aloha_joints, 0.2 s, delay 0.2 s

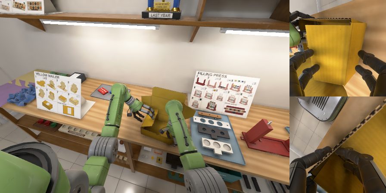R joints -22 -5 83 24 58 -153 46, 469 -67 26, -16 -18 -97, 77 59 -24, 5, tips 19 -19 145, 18 1 142, -18 19 145, -18 -10 144. L joints 11 3 67 41 103 -147 -29, 549 125 97, 0 -65 -76, 8 76 -65, 89, tips 18 49 146, 18 -56 145, -18 -47 147, -18 47 147. Torso joints 643. Base. Camera 113 23 677, 72 19 -66, 26 -97 0
[0.190, 0.045, 1.171, 0.713, 1.800, -2.570, -0.514, 0.70, 0.018, 0.049, 0.146, 0.018, -0.056, 0.145, -0.018, -0.047, 0.147, -0.018, 0.047, 0.147, -0.385, -0.092, 1.455, 0.422, 1.005, -2.663, 0.807, 0.04, 0.019, -0.019, 0.145, 0.018, 0.001, 0.142, -0.018, 0.019, 0.145, -0.018, -0.010, 0.144, 0.643, 0.000, 0.000, 0.000]

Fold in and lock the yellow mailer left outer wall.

[0.191, 0.052, 1.125, 0.714, 1.805, -2.526, -0.550, 0.64, 0.018, 0.048, 0.147, 0.018, -0.049, 0.146, -0.018, -0.049, 0.147, -0.018, 0.048, 0.147, -0.389, -0.076, 1.443, 0.404, 1.000, -2.669, 0.815, 0.00, 0.018, 0.006, 0.132, 0.020, -0.033, 0.115, -0.015, -0.005, 0.135, -0.015, 0.022, 0.122, 0.643, 0.000, 0.000, 0.000]
